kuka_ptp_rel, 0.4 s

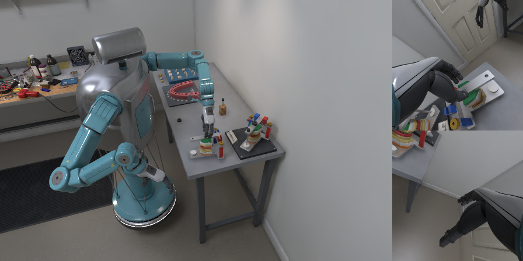R joints -26 47 44 144 58 -86 19, 318 -395 112, -9 0 -100, 100 0 -9, 96, tips 15 -12 123, 21 106 124, 4 106 125. L joints 98 18 -94 94 87 -50 14, 480 -63 150, -11 -4 -99, -43 90 1, 31, tips 16 -23 125, 24 -69 126, 7 -69 125. Torso joints 270. Base. Camera 621 -992 963, -15 75 -65, 98 17 -4

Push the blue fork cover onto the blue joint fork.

L: PTP_REL {A1 0.27, A2 0.20, A3 0.17, A4 0.37, A5 -0.06, A6 -0.26, A7 0.54}
L: GRIP(30.7)
L: SET_thumb({thumb_x -0.8, thumb_y 0.0, thumb_z 0.0})
L: SET_index({index_x -0.6, index_y -0.5, index_z 0.0})
L: SET_middle({middle_x -0.5, middle_y -1.0, middle_z 0.0})
